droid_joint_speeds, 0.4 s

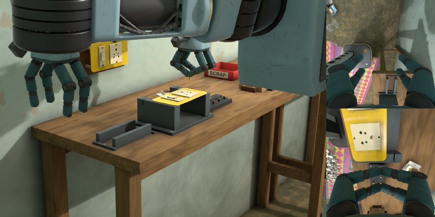R joints 98 55 -109 111 -89 77 -125, 441 -198 96, -1 0 -100, 100 0 -1, 0, tips 19 -6 109, 19 7 109, -19 5 108, -19 -5 108. L joints 104 80 -99 125 -86 93 44, 380 329 164, 0 0 -100, 100 0 0, 75, tips 19 46 131, 19 -45 131, -19 -45 131, -19 45 131. Torso joints 674. Base. Camera -311 898 434, 59 -75 -31, -79 -62 0

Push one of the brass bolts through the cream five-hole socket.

[-0.04, -0.25, 0.00, -0.05, -0.01, -0.05, 0.20, 1.00, 0.000, 0.000, 0.000, 0.000, 0.000, 0.000, 0.000, 0.000, 0.000, 0.000, 0.000, 0.000, 0.00, 0.00, 0.00, 0.01, -0.01, -0.01, 0.01, 0.33, 0.000, 0.000, 0.000, 0.000, 0.000, 0.000, 0.000, 0.000, 0.000, 0.000, 0.000, 0.000, 0.003, 0.000, 0.000, 0.000]
